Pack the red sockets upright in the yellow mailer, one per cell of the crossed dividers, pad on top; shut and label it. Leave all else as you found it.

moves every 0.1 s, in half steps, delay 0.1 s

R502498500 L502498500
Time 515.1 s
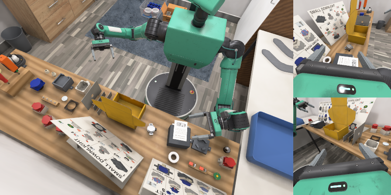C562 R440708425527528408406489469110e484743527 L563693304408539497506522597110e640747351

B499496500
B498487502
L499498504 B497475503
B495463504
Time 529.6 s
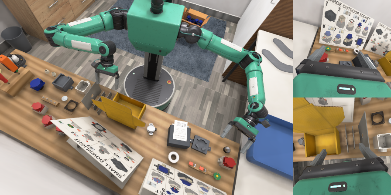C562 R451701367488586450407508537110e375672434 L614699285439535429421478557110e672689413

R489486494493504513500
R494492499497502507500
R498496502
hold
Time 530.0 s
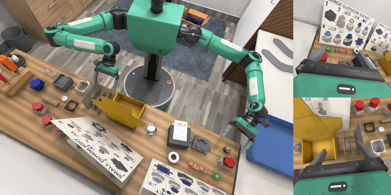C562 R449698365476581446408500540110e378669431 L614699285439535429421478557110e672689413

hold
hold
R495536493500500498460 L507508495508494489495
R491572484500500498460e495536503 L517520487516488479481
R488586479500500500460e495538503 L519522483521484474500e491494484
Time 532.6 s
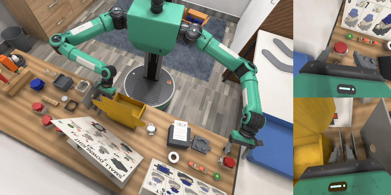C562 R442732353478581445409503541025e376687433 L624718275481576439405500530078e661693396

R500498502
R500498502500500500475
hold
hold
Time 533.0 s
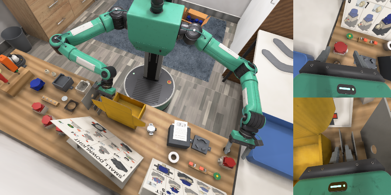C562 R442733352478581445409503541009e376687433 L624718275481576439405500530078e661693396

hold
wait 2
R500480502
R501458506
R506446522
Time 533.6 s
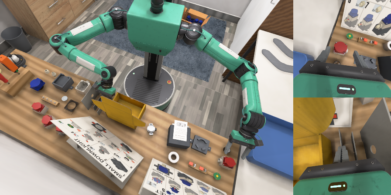C562 R442731352478581445409503541002e376686433 L624718275481576439405500530078e661693396

R513444539500496500500e490470510
R519448563500486500500e483472525
R525454582500478500500e477474536
R528456587500472500500 Le497506495
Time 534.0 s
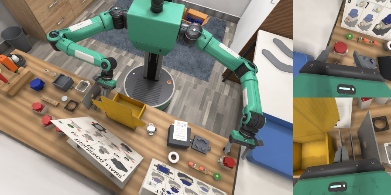C562 R445720360481581444407503536002e374680436 L624718275481576439405500530078e661693396

R530456577500466500500
R528456558500464500500
R525464539502464500500
R525468519502464500500
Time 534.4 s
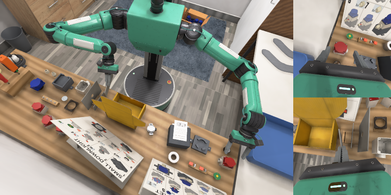C562 R451710377494580440401502513002e369675445 L624718275481576438405500530078e661693396

R526472503500462500500
R523476488500462498500
R523478478500464498500
R524484470498464500500
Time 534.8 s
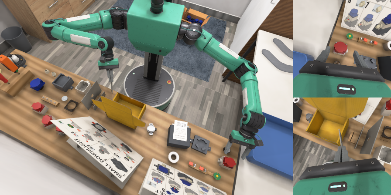C562 R457704378511581442401502485002e368673449 L624718275481576439405500530078e661693396

R525486464498464500500
R526488458500464500500
R527490454500464500500
R530494451498464500500
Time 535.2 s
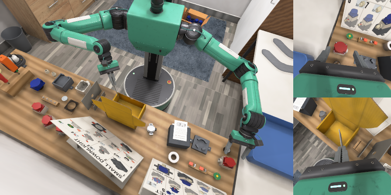C562 R462701370526581447409502458002e369674445 L624718275481576439405500530078e661693396

R532496451498464500500
R534498449500464500500
R534502449500464500500
R536506452498464500500e530508449
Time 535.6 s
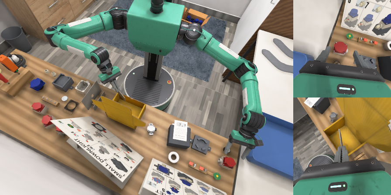C562 R470700358539581456424501435002e374675436 L624718275481576439405500530078e661693396

R535508454498464500500
R535512454498464500500
R535520456500466500500
R527534466500472500500
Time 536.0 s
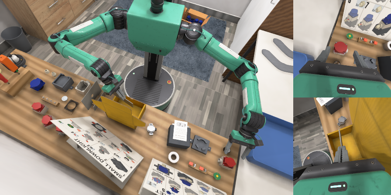C562 R478702347550580468445501417002e382678424 L624718275481576439405500530078e661693396

R518540481498482500500
R507528493498492500500
hold
hold
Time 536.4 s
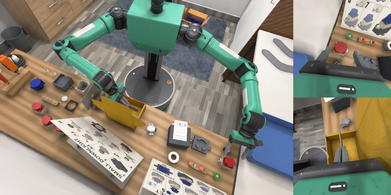C562 R482710341554580475458500409002e387683419 L624718275481576439405500530078e661693396

hold
R500504500500500502500
R502512498500498502500
R502534500
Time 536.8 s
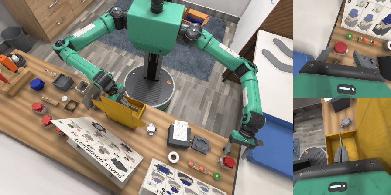C562 R482710341553581475458500409002e387683419 L624718275481576439405500530078e661693396

R500558502
R497568504
R499568504
R499558504
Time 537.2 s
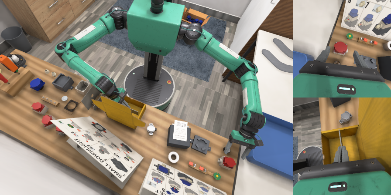C562 R483722341553581476459500409002e387689419 L624718275481576439405500530078e661693396

R500546502
R498532502
R499520504
R499510504
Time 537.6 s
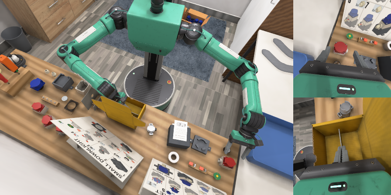C562 R483732341553581475459500409002e388694420 L624718275481576439405500530078e661693396

R500502502500500500518
hold
hold
hold
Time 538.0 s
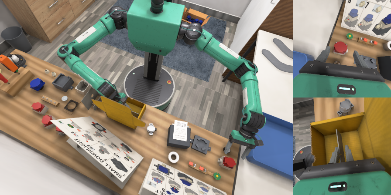C562 R483734341553581475459500409020e388695420 L624718275481576439405500530078e661693396

hold
hold
hold
R498468502e499480496
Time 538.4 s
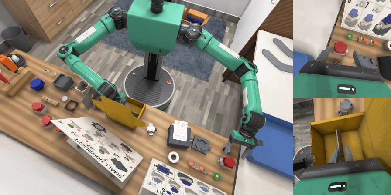C562 R483734341553581475459500409020e388695420 L624718275481576439405500530078e661693396

R497438504
R493422507502506500500
R485422513504512501500
R473442523507520503500
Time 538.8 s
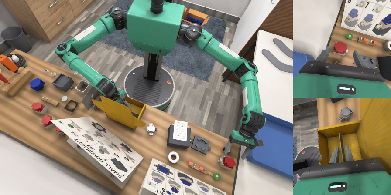C562 R482723341553581475457500410020e387689420 L624718275481576439405500530078e661693396

R463472534511530506500
R460486537513534507500
R460488537513534507500
R461488535513534507500
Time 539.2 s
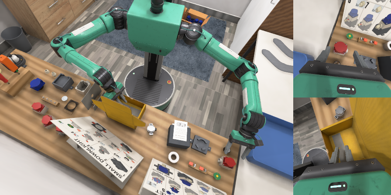C562 R475715347544585471439505421020e382682424 L624718275481576438405500530078e661693396

R461488533513534507500
R461488531513534507500
R463492532513534507500
R463494532513534507500e491478515
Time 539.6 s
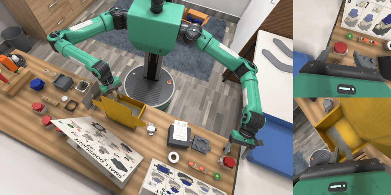C562 R467713354533590470421509440020e378677429 L624718275481576439405500530078e661693396

R466494528513534507500e491478513
R467494526513534507500e494484509
R467496526513536507500e497482507
R467500524513534507500
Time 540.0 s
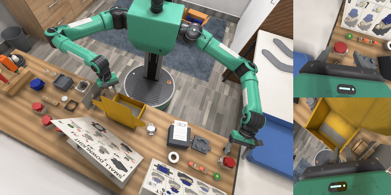C562 R460712360521594472407510463020e376673433 L624718275481576439405500530078e661693396

R467498522513534507500
R467500522513534507500
R468502520513534507500
R468504518513534507500
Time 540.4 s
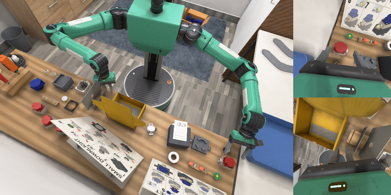C562 R453712365510597477401508490020e375670435 L624718275481576439405500530078e661693396

R470504519513534507500
R470504517513534507500
R471504515513534507500
R471506515513534507500
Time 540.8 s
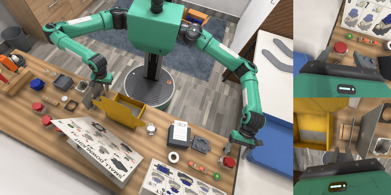C562 R446713368500599486401503517020e375668435 L624718275481576439405500530078e661693396

R471510513513532507500
R478532510509524504500
R486552508504514503500
R493540505
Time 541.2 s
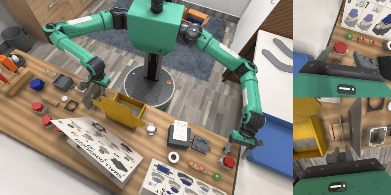C562 R440717370495600496408497539020e375669435 L624718275481576439405500530078e661693396

R498512502500500500500
hold
hold
R498522502e500506498
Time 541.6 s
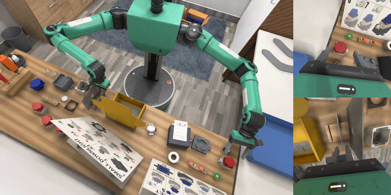C562 R440722371494600497409496541020e374671435 L624718275481576439405500530078e661693396

R496542501500502500500e500512498
R496542501
R498528502
R498514502
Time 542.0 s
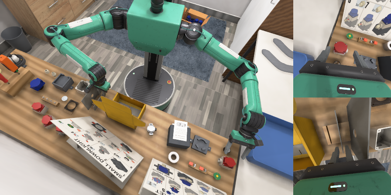C562 R439729370494600497409496542020e374673435 L624718275481576439405500530078e661693396

hold
hold
R500498502500500500480
hold
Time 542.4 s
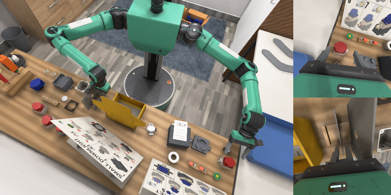C562 R439731370494600497409496542020e374674435 L624718275481576439405500530078e661693396

hold
hold
hold
hold
R499480504
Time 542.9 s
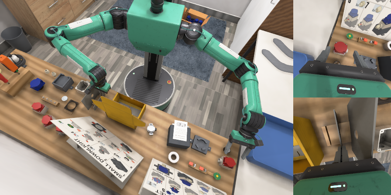C562 R439731370494600497409496542002e374674435 L624718275481576439405500530078e661693396

R499460504
R504450513
R514446523
R535442531
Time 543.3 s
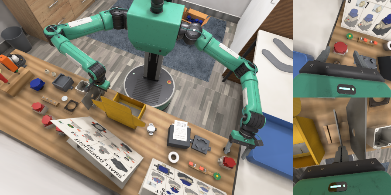C562 R440725371494600497409496542002e374672436 L624718275481576439405500530078e661693396

R557438531500500498500
R570438517
R574440498498500498500e540462449
R575448478
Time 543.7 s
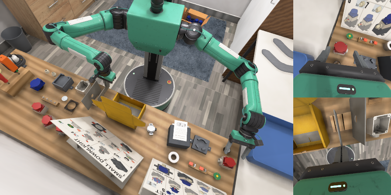C562 R451712377494600497409496542002e378666431 L624718275481576438405500530078e661693396

R576460464499500496500
R578476454
R577488447498498498500
R572500440
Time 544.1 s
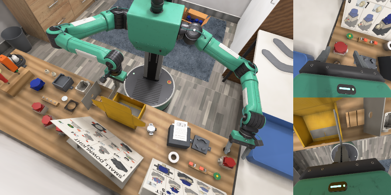C562 R468703369496600496409498542002e390660417 L624718275481576439405500530078e661693396

R565512439496500497500
R546528452
R527538466
R511528484
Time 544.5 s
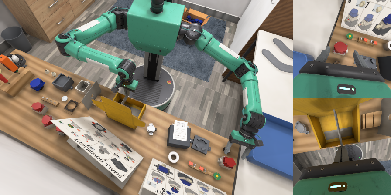C562 R482705357497600496409499541002e404661406 L624718275481576439405500530078e661693396

hold
hold
hold
hold
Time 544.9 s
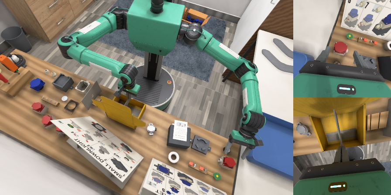C562 R484709354497600495409500541002e405662404 L624718275481576438405500530078e661693397

hold
hold
R498498502
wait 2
R497498504
hold
R500508502
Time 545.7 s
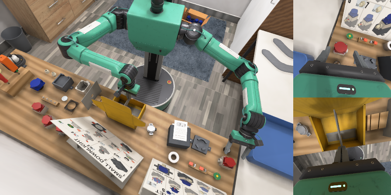C562 R484709354497600495409500541002e405662404 L624718275481576439405500530078e661693396

R502524502500500498500
R501538504
R501542504
R501530504
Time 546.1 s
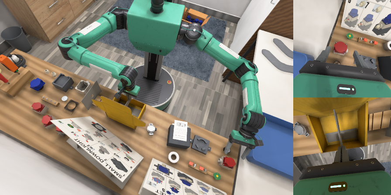C562 R484714354498600495409500541002e405665404 L624718275481576439405500530078e661693396

R502512502
R500502502
hold
hold
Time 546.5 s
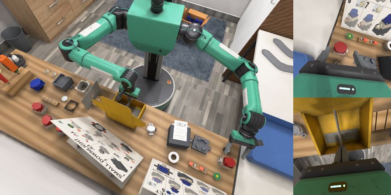C562 R484718354498600495409500541002e405667404 L624718275481576439405500530078e661693396

R498510502500498500500
R498524502e502506498
R500530502
R500528502498500500500
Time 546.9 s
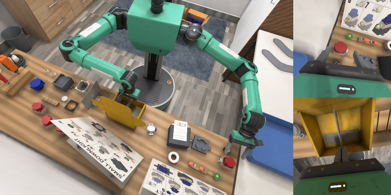C562 R484722354498600495409500541002e405668404 L624718275481576439405500530078e661693396

R500522502
R497518504
R498516502
R498514500
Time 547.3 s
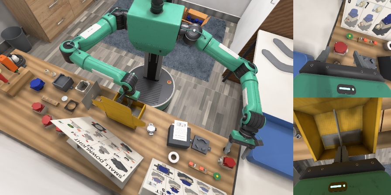C562 R484727354498600495409501541002e405671404 L624718275481576439405500530078e661693396

R496514497
R494514497
R494516497
R496516499
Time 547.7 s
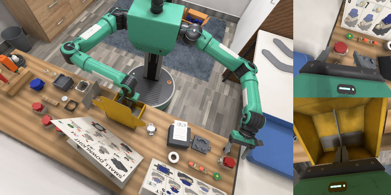C562 R484731353498600495409501541002e405673404 L624718275481576439405500530078e661693396

R498510500
R498508502500500500514
hold
hold
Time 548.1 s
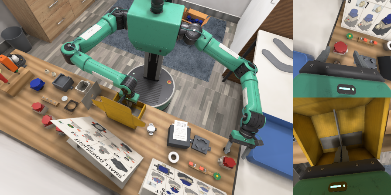C562 R483732353498600495409500541013e405674403 L624718275481576438405500530078e661693396

R500498502
hold
hold
hold
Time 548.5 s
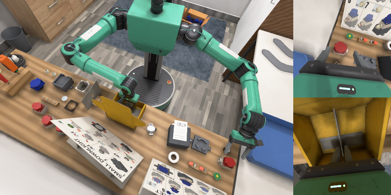C562 R483733353498600495409500541016e405674403 L624718275481576438405500530078e661693396

hold
R500498502500500500484
hold
hold
hold
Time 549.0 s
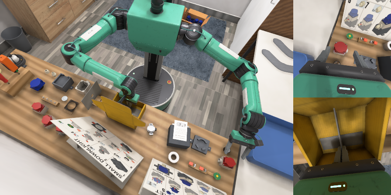C562 R483733353498600495409500541002e405674403 L624718275481576439405500530078e661693396

hold
hold
R498474502 L459490523501514494500
R498446502 L420484546505528487500
R497424504 L404480555507532485500
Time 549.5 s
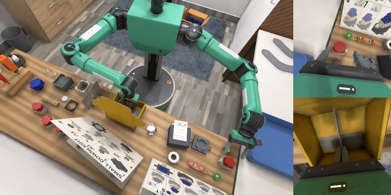C562 R483731352498600495409500541002e405673403 L621718277479577440406501534078e661693396

R497414506 L404480553507532485497
R491408517 L406482553507534485500
R481408533 L406484553507534485500
R466418551500500502500 L406482555507532487500
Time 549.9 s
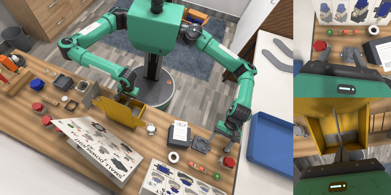C562 R483713354498600495409500541002e404664405 L600714288475583450418509556075e659693393

R447438563502500502500 L406482555507532487497
R432472569502502502500 L408484554507532485500
R422506569502502502500 L406484553507532485500
R419534560504500503500 L408486554507532485500
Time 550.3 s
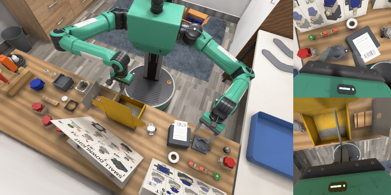C562 R472700367497600495409499541002e393658415 L580711299473588460435514575072e653693386

R417550551e439526566 L408486554507532485496
R416558535502500502500 L409488552507534485500
R417560517502502502500 L408490554507534485500
R421558485 L408492554507532487500
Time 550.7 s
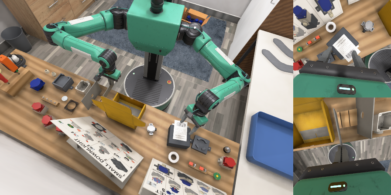C562 R454710377495600496409497541002e379664429 L560708310475592471458516589068e643692377

R433550459502500502500 L409496552507532487497
R458546464 L411498550505532485500
R483542483 L411500550505532485500
R496526497 L409500552507532487500e416484460
